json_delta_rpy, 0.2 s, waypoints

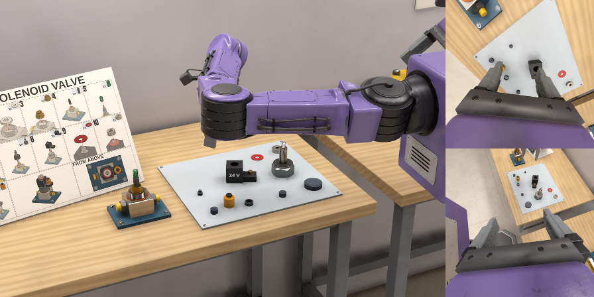R 304 28 1173, 19 72 -67, 98 -13 14, 94. L 475 444 999, 9 11 -99, 78 -63 0, 69. Base. Camera -1035 912 1782, 85 -27 -46, -31 -95 -2

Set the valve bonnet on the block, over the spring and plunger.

{"right": {"position": {"x": 0.1, "y": -0.1, "z": 0.1}}, "left": {"position": {"x": 9.6, "y": -73.9, "z": -4.1}, "rotation": {"roll": -3.0, "pitch": 2.5, "yaw": 5.9}}, "base": {"forward": 0.1, "left": 0.0, "turn_left": 0.0}}
